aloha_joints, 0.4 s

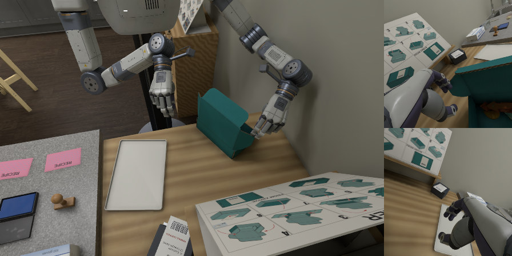R joints 19 4 -67 120 -36 -107 76, 411 40 191, 33 9 -94, 89 -35 28, 35, tips 15 22 125, 23 72 126, 6 72 126, -10 40 66, -22 39 59. L joints 14 42 -2 91 82 -67 -35, 550 318 171, 7 -32 -94, -77 58 -26, 35, tips 15 -22 124, 23 -73 125, 6 -72 126, -10 -41 66, -21 -39 59. Torso joints 885. Base. Camera 899 -7 747, -57 15 -81, 23 97 2
[0.245, 0.736, -0.043, 1.594, 1.427, -1.161, -0.614, 0.37, 0.015, -0.022, 0.124, 0.023, -0.073, 0.125, 0.006, -0.072, 0.126, -0.010, -0.041, 0.066, -0.021, -0.039, 0.059, 0.325, 0.064, -1.172, 2.100, -0.625, -1.865, 1.327, 0.37, 0.015, 0.022, 0.125, 0.023, 0.072, 0.126, 0.006, 0.072, 0.126, -0.010, 0.040, 0.066, -0.022, 0.039, 0.059, 0.885, 0.000, 0.000, 0.000]

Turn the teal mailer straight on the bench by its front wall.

[0.091, 0.741, 0.034, 1.744, 1.258, -1.017, -0.368, 0.37, 0.015, -0.022, 0.125, 0.024, -0.072, 0.125, 0.006, -0.072, 0.125, -0.010, -0.041, 0.066, -0.021, -0.039, 0.059, 0.382, 0.319, -1.041, 2.244, -0.318, -1.586, 1.165, 0.37, 0.015, 0.022, 0.124, 0.023, 0.072, 0.126, 0.006, 0.071, 0.125, -0.010, 0.040, 0.066, -0.021, 0.039, 0.059, 0.885, 0.000, 0.000, 0.000]
